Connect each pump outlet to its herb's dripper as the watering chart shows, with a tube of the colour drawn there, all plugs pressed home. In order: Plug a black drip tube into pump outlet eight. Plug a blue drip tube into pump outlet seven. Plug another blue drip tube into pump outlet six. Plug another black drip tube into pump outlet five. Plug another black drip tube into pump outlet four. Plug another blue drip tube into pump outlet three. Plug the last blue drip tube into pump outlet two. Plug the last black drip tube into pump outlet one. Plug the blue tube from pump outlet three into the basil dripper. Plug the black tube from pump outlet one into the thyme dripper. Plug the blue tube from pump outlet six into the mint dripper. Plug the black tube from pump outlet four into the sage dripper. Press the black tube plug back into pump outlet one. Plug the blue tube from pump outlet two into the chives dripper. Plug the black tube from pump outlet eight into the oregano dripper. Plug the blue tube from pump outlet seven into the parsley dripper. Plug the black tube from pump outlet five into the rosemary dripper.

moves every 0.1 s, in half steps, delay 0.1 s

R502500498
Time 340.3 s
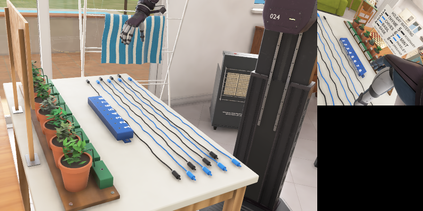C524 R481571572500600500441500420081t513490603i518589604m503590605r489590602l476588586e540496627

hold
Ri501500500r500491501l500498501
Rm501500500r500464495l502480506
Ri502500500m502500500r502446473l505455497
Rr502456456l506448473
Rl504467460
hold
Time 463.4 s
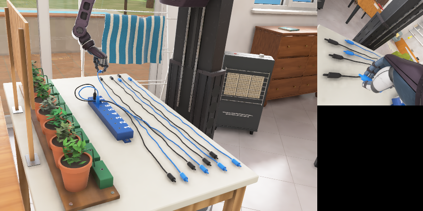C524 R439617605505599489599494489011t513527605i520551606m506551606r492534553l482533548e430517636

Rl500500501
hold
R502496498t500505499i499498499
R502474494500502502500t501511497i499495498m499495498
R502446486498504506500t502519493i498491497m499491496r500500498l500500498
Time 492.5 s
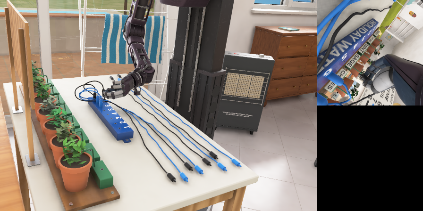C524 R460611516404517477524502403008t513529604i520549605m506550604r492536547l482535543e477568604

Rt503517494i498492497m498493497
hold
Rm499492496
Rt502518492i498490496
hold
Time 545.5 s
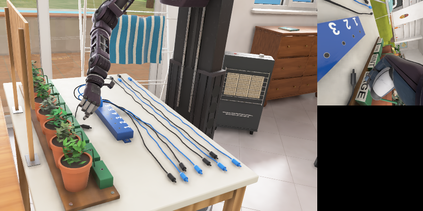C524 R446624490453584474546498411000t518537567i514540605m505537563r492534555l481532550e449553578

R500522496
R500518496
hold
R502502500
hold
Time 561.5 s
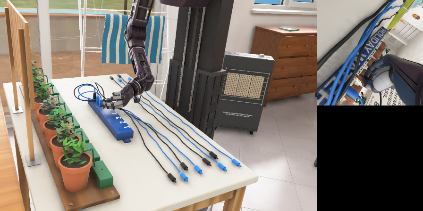C524 R460621516405520477525507403009t514528604i520550605m505549605r492536547l481535542e479569600

Rt501519493i498491497m500491496
hold
Rt501518493m499491496
R502502498
R502504498496500500500t501517494i499492497m499492496
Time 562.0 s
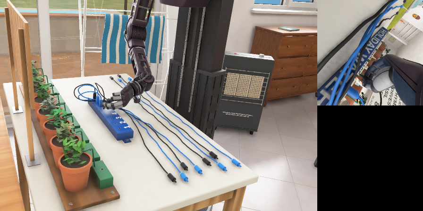C524 R460621516405520477525507403009t514528604i520550605m506549605r492536547l481535542e479569600

R504506498494500500500
R502506500t501516494
R502506500
R500506500
hold
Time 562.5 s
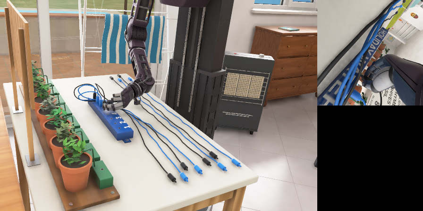C524 R461622516405520476525504403009t514528604i520549605m506549605r492536547l481535542e480569599

R500504498
hold
Rt502517493
Rt503520492i498491496m499491495
Rt503524489i498489495m499488494l501500501
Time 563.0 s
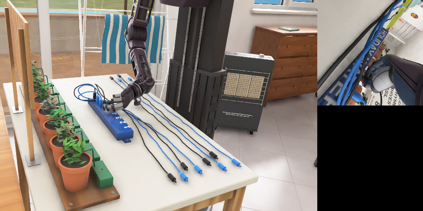C524 R461622516405520476525504403009t514528604i520549605m506549605r492536547l481535542e480569598

Rt505536480i497482492m498482490r500500501
R500502500t506540474i497480490m498480488
R500504500t506539475
R500504498500500498500i500480490r500500499
R500506496500500496500t506540473i499479489
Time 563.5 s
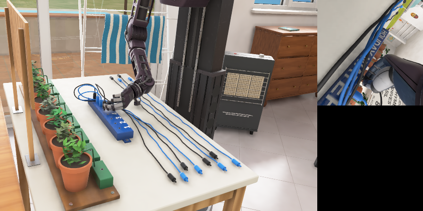C524 R461623516405520476525504403007t514529604i517549604m505548604r492536547l482535543e480569599

R498508498502500494500
R498508498502500494500t506538476i498481491m499481489
R498508498t506536478i497482492m499482490
R500508500502500496500t505535480i498483492m499483490
Rt505534481
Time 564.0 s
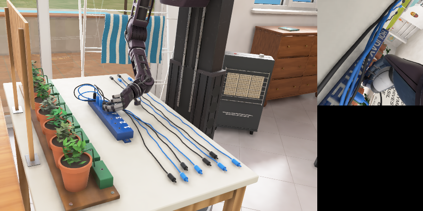C524 R461624516406524476525504403007t513529604i523547604m505549605r492536547l482535543e480569599

R496506500t505531483i495487494m499484491
Rt505529486i494490496m499486492
Rt505527488i495492497m499487493
Rt506525488
Rt504516494i499494497m498492496
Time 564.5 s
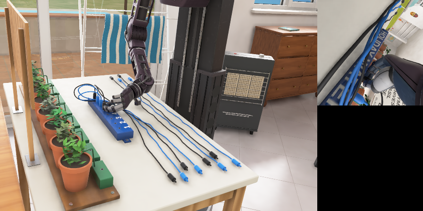C524 R461624516406524477525504403007t512529604i520548605m507549605r492536547l482535543e479569599

R498502500t501503499i501498499m499499499
R498500500t500498500i501501500m500502500
Rt500497500i501503500m501504500
R498500502502500496500t500495500i500505500m500505500r500499501l500500501
R496494502504496482500i500506500m499505500r500497503l500499503
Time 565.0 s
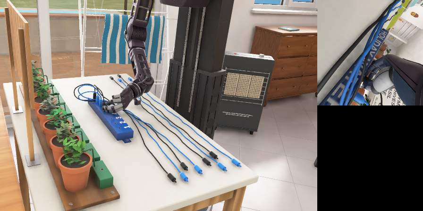C524 R460624516406526477525505403015t512525604i522551604m507553605r492536547l482535543e479569600

R496490500506492470500t500498500i499506501m499502500r500499505
R496486500508488466500i498502501r500499504l500499504
R498486500510488466500l500499503
R498484500510488466500i499498500r500501503l501499503
R496486498512488466500m499500500r500501503
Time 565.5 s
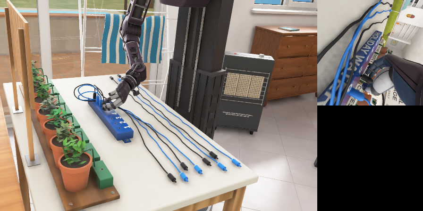C524 R460622517417549473533504406020t512523604i520556605m506555605r492534552l482533548e473567607

R496486498512488466500t501501500
R496488498512488466500l500500501
R496488498514488466500r500499501
R496490498516486466500
R496490498516486466500
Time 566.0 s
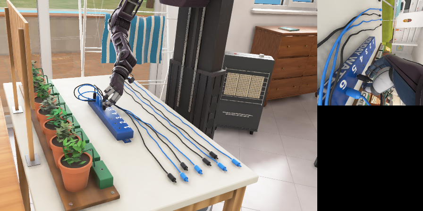C524 R460619516441576472545502411019t513524604i520555605m505555605r492534555l482533550e455560608

R496492500516488466500
R496492500518488466500
R496494498520488466500
R496498496520488468500
R496498496518488470500
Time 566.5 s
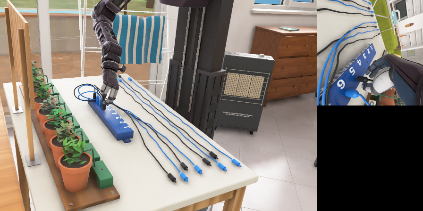C524 R459618516468592479555501417019t513524604i520555605m505555605r492534555l482533550e439548600

R496500498516490476500
R496498500512494484500e466458464
R498500500506498492500
hold
R502500500
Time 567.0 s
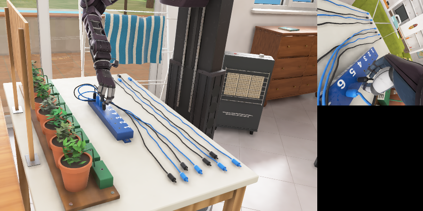C524 R459618517480597486559500419019t513524604i520555605m505555605r492534555l482533550e432541594

hold
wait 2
Rt500504500i500495500m500496500
R500502500
Ri500495500m500496500
Rt500504500i500496500m500496500
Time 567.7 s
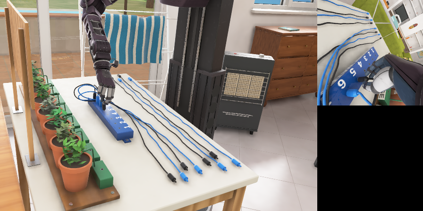C524 R459618517480597486559500419012t513527604i520551605m505552605r492534555l482533550e432540593

Ri500499500m500496500
R504500500i500499500m500499500
R504502500t500505498i499496499m500498499l500500499
R504504500r500500498
R504508502t501506498i499495498m500497499l500500498
